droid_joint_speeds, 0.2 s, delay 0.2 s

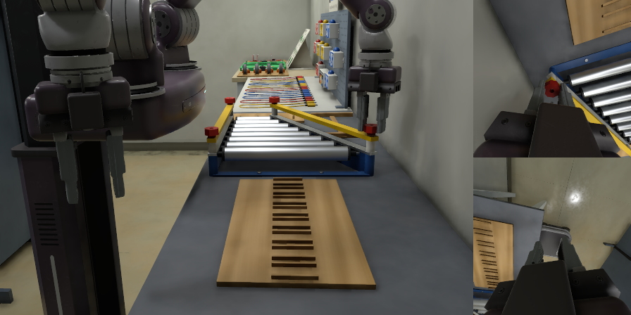R joints 81 -3 36 121 0 26 -14, 102 -444 147, 0 0 -100, -92 -40 0, 40. L joints -19 38 24 73 0 46 -99, 506 37 109, 0 0 -100, -88 47 0, 29. Torso joints 704. Base. Camera 315 -929 325, -9 95 -28, 100 9 -3

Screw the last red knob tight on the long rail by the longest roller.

[0.00, 0.00, 0.00, 0.00, 0.00, 0.00, 0.00, 0.57, 0.00, 0.00, 0.00, 0.00, 0.00, 0.00, -0.01, 0.53, 0.000, 0.000, 0.000, 0.00]
